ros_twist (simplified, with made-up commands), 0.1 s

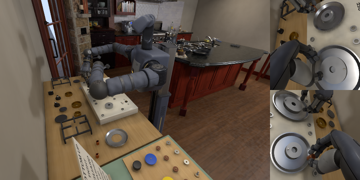R 441 -300 104, 1 0 -100, 32 95 0, 7, tips 15 34 124, 24 55 126, 5 55 125, -10 41 57, -22 41 51. L 397 -107 94, -10 14 -98, -59 79 17, 27, tips 15 -26 124, 23 -68 125, 7 -68 125, -10 -41 62, -21 -39 56. Base. Camera 438 860 645, -31 -81 -50, -94 32 5

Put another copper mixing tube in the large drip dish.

right_twist: {linear: {x: -0.106, y: 0.053, z: -0.017}, angular: {x: 0.00, y: 0.00, z: 0.00}}
right_gripper: {position: 0.000}
right_thumb: {thumb_x: 0.000, thumb_y: 0.000, thumb_z: 0.000}
right_index: {index_x: 0.000, index_y: 0.000, index_z: 0.000}
right_middle: {middle_x: 0.000, middle_y: 0.000, middle_z: 0.000}
right_ring: {ring_x: 0.000, ring_y: 0.000, ring_z: 0.000}
right_little: {little_x: 0.000, little_y: 0.000, little_z: 0.000}
left_twist: {linear: {x: 0.026, y: 0.229, z: -0.013}, angular: {x: -0.05, y: -0.06, z: 0.64}}
left_gripper: {position: 0.028}
left_thumb: {thumb_x: 0.000, thumb_y: 0.000, thumb_z: 0.000}
left_index: {index_x: 0.000, index_y: 0.000, index_z: 0.000}
left_middle: {middle_x: 0.000, middle_y: 0.000, middle_z: 0.000}
left_ring: {ring_x: 0.000, ring_y: 0.000, ring_z: 0.012}
left_little: {little_x: 0.000, little_y: 0.000, little_z: 0.000}
cmd_vel: {linear: {x: 0.000, y: 0.000}, angular: {z: 0.00}}
